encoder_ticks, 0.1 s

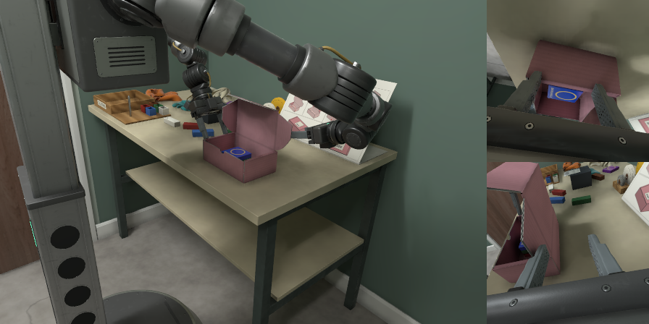R joints 60 33 -82 60 -44 52 26, 568 -138 142, -9 95 -31, 100 9 0, 56. L joints 71 41 -109 113 -33 -13 63, 416 123 82, 5 -54 -84, 100 9 0, 72. Torso joints 840. Base. Camera -177 -891 521, 52 74 -42, 83 -56 3
2727,2425,1121,2728,1547,2634,2339,56,2856,2514,804,3337,1674,1895,2770,72,840,0,0,2048

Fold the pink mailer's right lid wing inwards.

2729,2423,1119,2724,1546,2637,2340,56,2849,2503,800,3322,1673,1895,2768,72,839,0,0,2048
